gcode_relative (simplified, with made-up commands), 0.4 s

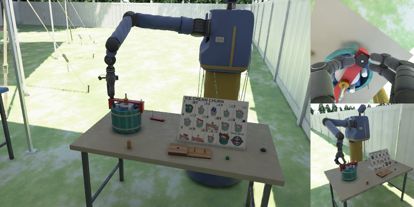R 724 -743 227, -3 -2 -100, -89 -46 4, 35, tips 0 -30 159, 15 28 160, -15 28 161. Base. Camera 2317 -7 822, -91 -24 -35, -26 97 1

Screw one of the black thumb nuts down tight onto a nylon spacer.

G91 G1 X0.0 Y0.0 Z-0.3 A1.3 B0.5 C42.0 S35.5
